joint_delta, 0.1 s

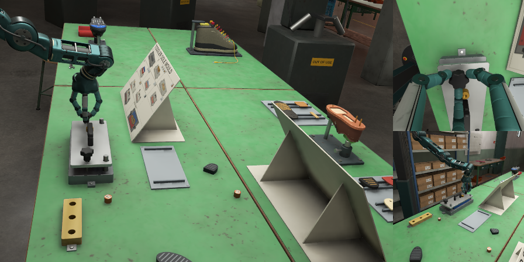R joints 34 51 29 29 -108 48, 515 -233 108, 0 0 -100, 18 -98 0, 35, tips 0 -24 153, 22 13 153, -24 14 153. Torso joints 838. Base. Camera -486 -1200 746, 80 40 -44, 49 -86 11

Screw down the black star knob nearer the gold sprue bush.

R513429650564515672485t500507497i494497497m509495497 B500500500
